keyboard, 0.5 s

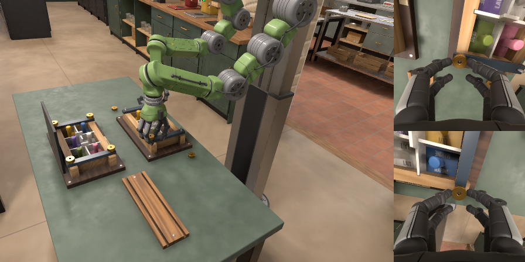R -135 611 1164, 0 100 0, -73 0 68, 26, tips 19 -21 147, 18 21 147, -18 22 147, -18 -22 147. L -110 608 854, 0 100 0, 73 0 68, 26, tips 18 20 147, 18 -22 147, -18 -21 147, -18 22 147. Base. Camera 697, 5 55 83, 100 -9 0

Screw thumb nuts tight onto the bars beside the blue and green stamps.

R> s1 e4 x23 thumb 0 26 -13 index 0 -37 -21 middle 0 -35 -19 ring 0 35 -19 L> a1 f1 e4 x23 thumb 0 -28 -14 index 0 38 -21 middle 0 36 -20 ring 0 -36 -19
